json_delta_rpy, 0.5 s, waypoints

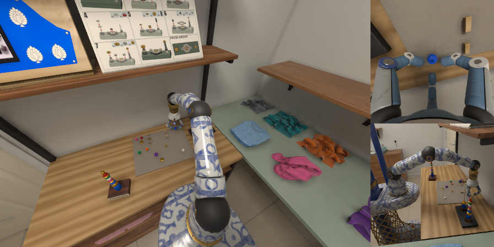R 650 -110 824, 0 0 -100, 78 62 0, 36, tips 0 -26 133, 23 13 133, -22 13 133. Base. Camera 14 115 1501, 65 -32 -69, -44 -90 0

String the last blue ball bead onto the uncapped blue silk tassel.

{"arm": {"position": {"x": 0.1, "y": -0.1, "z": -15.9}, "rotation": {"roll": -0.3, "pitch": 0.0, "yaw": 0.0}, "grip": 0.25, "thumb": {"thumb_x": 0.0, "thumb_y": 0.5, "thumb_z": 0.0}, "index": {"index_x": -0.1, "index_y": 0.0, "index_z": 0.1}, "middle": {"middle_x": -1.3, "middle_y": 0.8, "middle_z": 0.0}}, "base": {"forward": 0.1, "left": -0.1, "turn_left": 0.0}}
